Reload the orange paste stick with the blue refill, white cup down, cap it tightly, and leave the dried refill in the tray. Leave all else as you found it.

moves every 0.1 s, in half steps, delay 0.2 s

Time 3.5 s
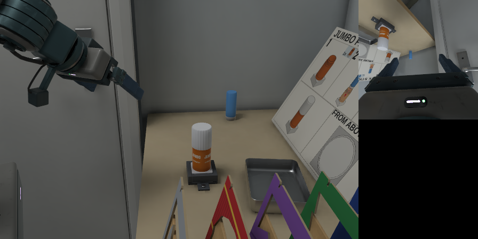C524 R470555415540567562414503551110e369476371

hold
R504494500502502508500
R510482500507506520500
R528472501507514534500
R546464500504520550500
R568468497498526558500
R582480495490530556500
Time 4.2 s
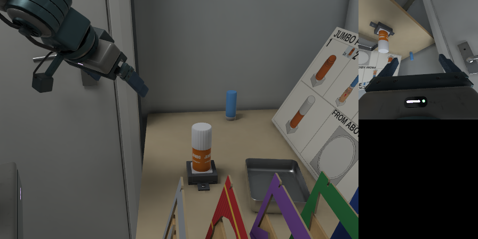C524 R474550415531571563419485557110e373475373

R586492495482532551500
R584502495476532545500
R580514493469532537500
R574524491465534529500
R554524492469528519500
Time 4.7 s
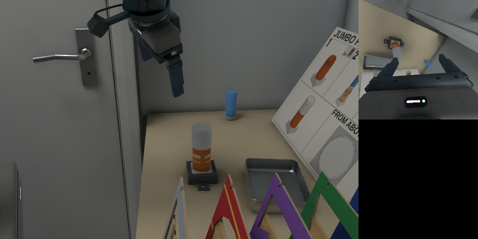C524 R496547413508589545452464580110e404473378

R532518495478518509500
R516512497484512505500
R514512497488510504500e519506517
R516516497488510504500e517508529
R514518495488510504500e516510545
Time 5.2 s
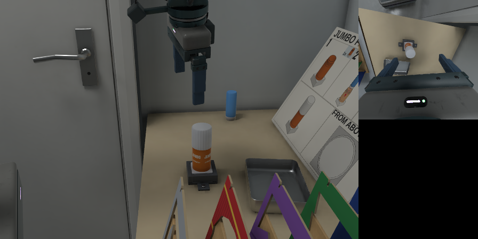C524 R506552412502597524473477593110e421476383

R514514495486510503500e510512562
R514518497482512503500e509516580
R514524495478514501500e508522592
R514526495476514501500e508530596
R510528496482512501500e507530580
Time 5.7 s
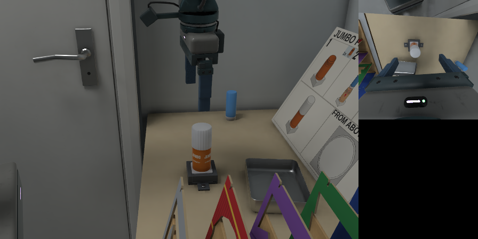C524 R510557411500599510484490598110e425480396

R508534496e508524554
R504528496e505516530
hold
hold
hold
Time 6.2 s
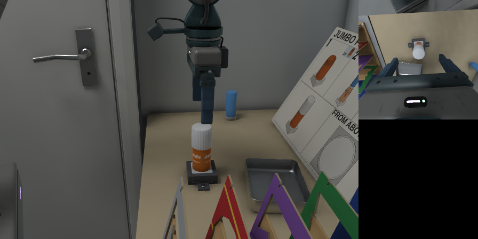C524 R512565410500600500491500600110e427486414

hold
R502520500500500500460
R502542500500500500460
R502560502500500500460
R500564502500500500486
R500558500
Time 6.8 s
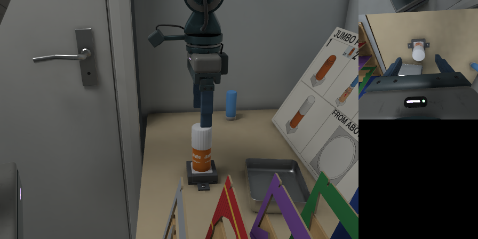C524 R513569410500600500491500600074e429487416

R500546500
R500526500
hold
hold
hold
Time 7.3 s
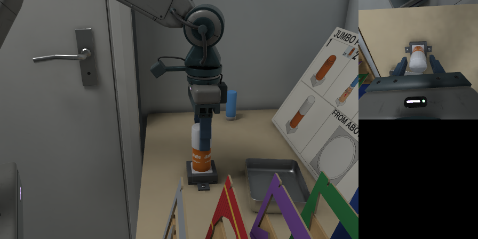C524 R513582410499600500491500600060e432491419

hold
R500500500500500500460
R500500500500500500460
R500500500500500500460
R500500500500500500490
R500500500500494500490
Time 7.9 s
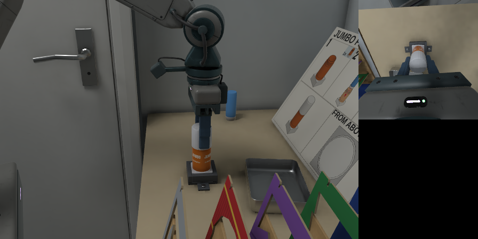C524 R513582410500600500491500600040e432491419

R500500500500470500490
R498498500502442500500
R498498500502416500500
R500500500502398500500
R500500500502392500500
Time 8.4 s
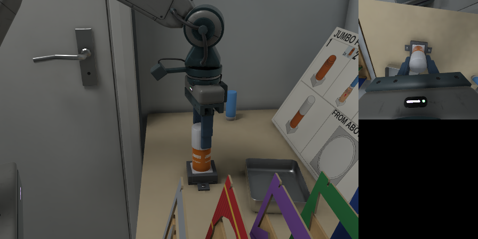C524 R513582410500600500470500595040e432490417

R500500500502390500500
R500500500502390502500
R500500500502392502500
R500500500502392500500
R500500500502390500500
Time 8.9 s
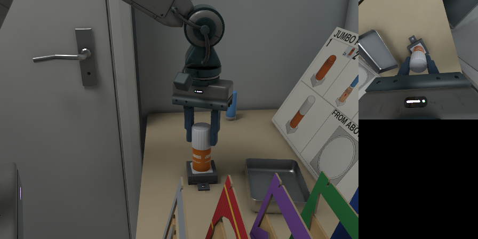C524 R513582411500600500404500527040e434486408

R500500500500390502500
R500500500500392502500
R500500500502392500500
R500500500502390500500
R500500500500390502500
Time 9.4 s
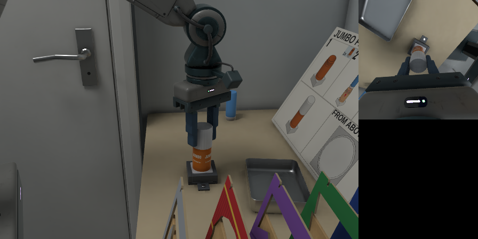C524 R513582411500600500420500440040e435485401

R500500500500392502500
R500502500502392500500
R500502500502390500500
R500502500500390500500
R500502500500390500500
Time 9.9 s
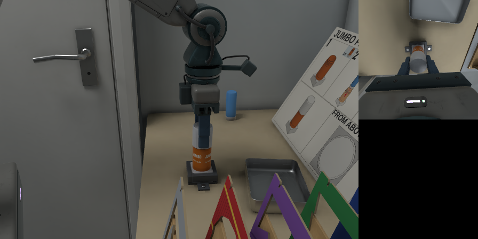C524 R513582410500600500518500402040e436484395

R500502500500392500500
R500502500500392502500
R500502502500390502500
R500502502500390500500e506500490
R500502500502390500500
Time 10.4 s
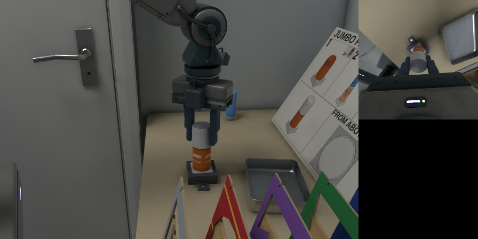C524 R513581410500600500593500464040e437484390

R500502500502390500500
R500502500502392500500
R500502502500392500500
R500502502500390500500
R500502502502390500500
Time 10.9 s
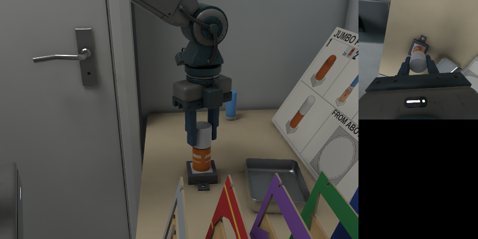C524 R513581410500600500579500561040e439484386

R500502500502390500500
R500502502502396500500
R500502502502420500500
R500502502500444500500e511506470
R500502502502456500500e524516439
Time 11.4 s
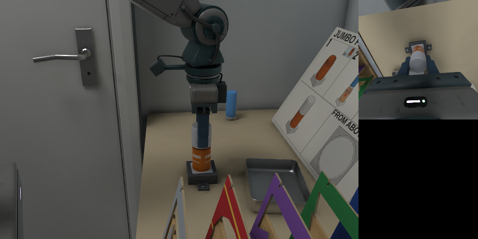C524 R513581410500600500491500600040e440484380

R500500500502470500500e524518437
hold
R500500502502498500500
hold
R500500502502500500515
